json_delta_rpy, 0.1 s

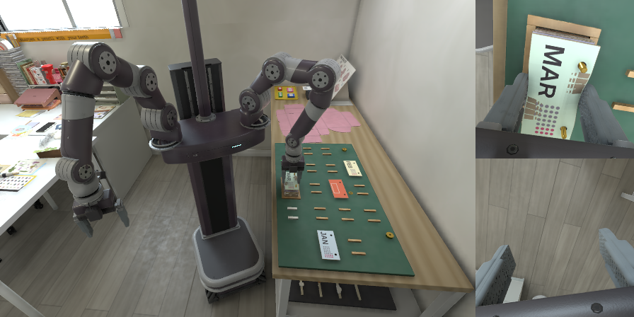R 341 -411 1034, 0 0 -100, 0 100 0, 94. L 199 305 862, 0 0 -100, 42 91 0, 57. Base. Camera 931 -165 1621, -77 23 -59, 33 94 -5

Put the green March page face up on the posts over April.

{"left": {"position": {"x": 0.5, "y": -0.5, "z": -1.2}, "grip": 0.77}}
